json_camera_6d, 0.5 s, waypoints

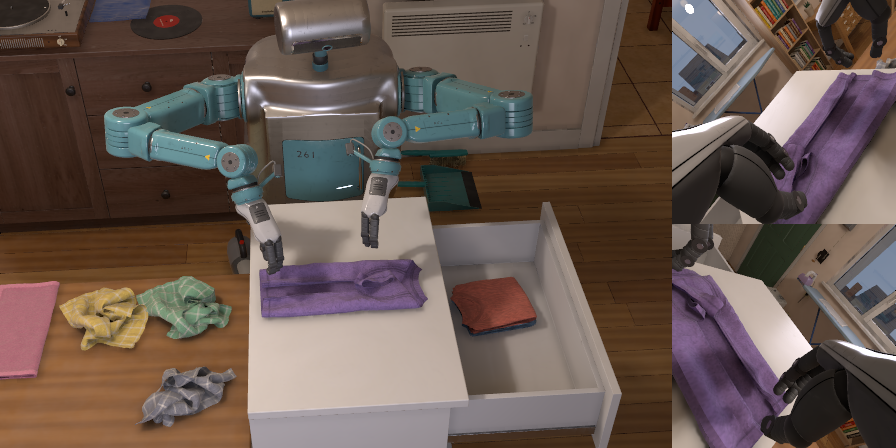R -137 78 1938, 4 79 61, 41 54 -73, 26, tips 15 26 124, 21 67 126, 4 68 125. L 77 25 1974, 1 79 61, 20 -60 78, 26, tips 15 -26 124, 21 -68 125, 4 -68 125. Base. Camera 1600, -2 -76 -65
{"right": {"position": [-0.137, 0.078, 1.938], "rotation": [0.910, -0.280, 0.307, 0.413, 0.542, -0.732], "gripper": 0.026, "thumb": [0.015, 0.026, 0.124], "index": [0.021, 0.067, 0.126], "middle": [0.004, 0.068, 0.125]}, "left": {"position": [0.077, 0.025, 1.974], "rotation": [-0.980, -0.117, 0.163, 0.200, -0.597, 0.777], "gripper": 0.026, "thumb": [0.015, -0.026, 0.124], "index": [0.021, -0.068, 0.125], "middle": [0.004, -0.068, 0.125]}, "base": [0.000, 0.000, 0.000]}

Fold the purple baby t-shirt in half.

{"right": {"position": [-0.149, 0.062, 1.959], "rotation": [0.602, -0.424, 0.677, 0.797, 0.273, -0.539], "gripper": 0.026, "thumb": [0.015, 0.026, 0.124], "index": [0.021, 0.067, 0.126], "middle": [0.004, 0.068, 0.126]}, "left": {"position": [0.007, 0.076, 1.915], "rotation": [-0.710, -0.360, 0.606, 0.705, -0.378, 0.600], "gripper": 0.026, "thumb": [0.015, -0.026, 0.124], "index": [0.021, -0.068, 0.125], "middle": [0.004, -0.068, 0.125]}, "base": [0.000, 0.000, 0.000]}
